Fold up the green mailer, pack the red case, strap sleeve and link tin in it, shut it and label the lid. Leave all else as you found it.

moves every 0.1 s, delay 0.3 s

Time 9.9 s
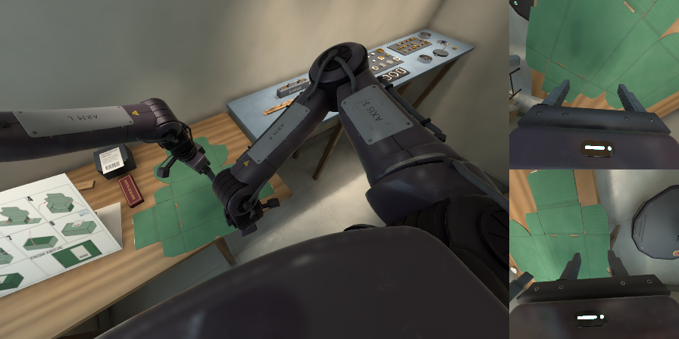C556 R488650306487594531539533414050e540546331 L456642342517598511429505570092e414537276

L501515500502507499500e504517502
L500506499
hold
hold
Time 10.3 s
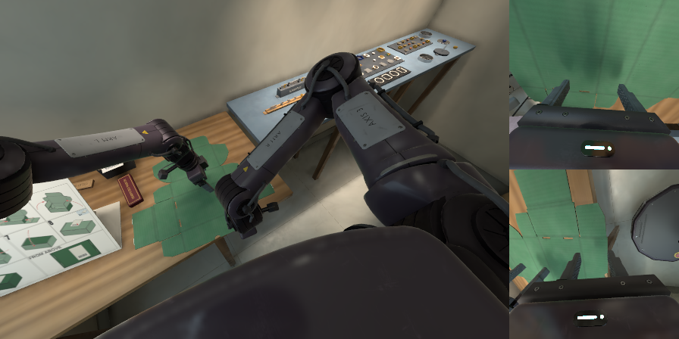C556 R488656306486594531539534414050e539548330 L456657344524597510459501591092e415548277

hold
hold
hold
hold
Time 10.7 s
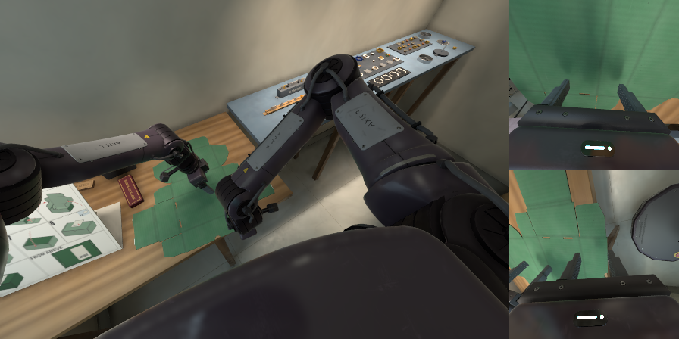C556 R488656306486594531539534414050e539549330 L456658344524597510459500591092e415549277

L501498498
hold
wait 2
R502511500 L501516498
R503521500 L502531497
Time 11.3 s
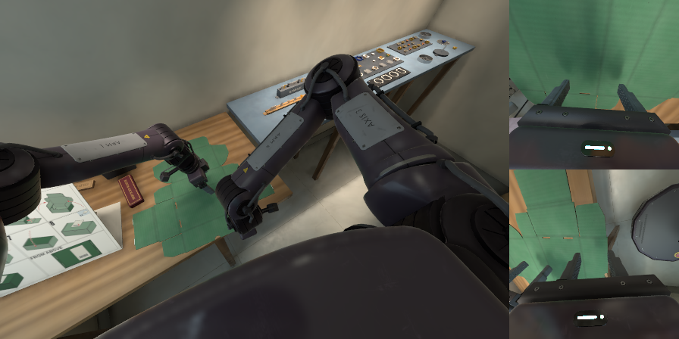C556 R488656306486594531539534414050e539548330 L456658344524597510459500591092e415549277

R502523500e505519499 L503529497
R500520500e507521498 L501517499e507520500
R500518500e507517499 L500511499
R499514501e501510498 L499512497
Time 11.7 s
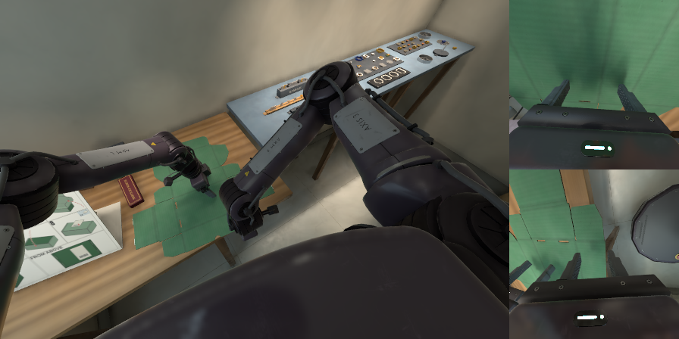C556 R489663306487594531539534414050e540554330 L457667344524597510459501591092e418555278

R497509504 L500513497
R496504508
R496501509 L501513495
R497499508 L501513494
